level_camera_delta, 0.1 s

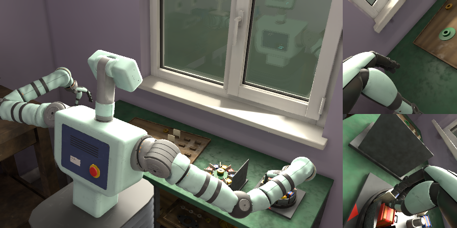R 411 950 1086, -5 100 8, -60 -9 80, 2, tips 13 33 104, 20 47 106, 5 47 105. L -429 812 1550, 0 100 0, -58 0 -82, 81, tips 13 10 103, 18 -89 104, 3 -90 105. Base. Camera 1782, 1 49 87, 100 -1 0

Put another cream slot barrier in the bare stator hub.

R500501500500500500506t500496500i500502500m500503500 L500500500500500500500 B500500500
